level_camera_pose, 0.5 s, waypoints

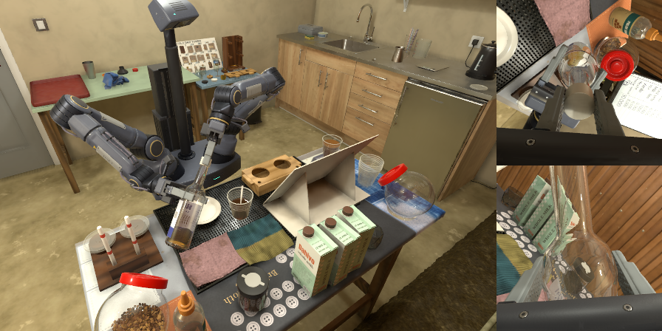R -153 590 657, 89 0 -45, -32 -71 -63, 74. L -129 508 739, -29 70 -65, 13 -65 -75, 32. Base. Camera 782, 0 58 82, 100 0 0
R462647414589500455468429437074 L468627435471570435513435425032 B500500500

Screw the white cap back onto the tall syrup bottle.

R462647414589500455468429438064 L467628434472570434447431450000
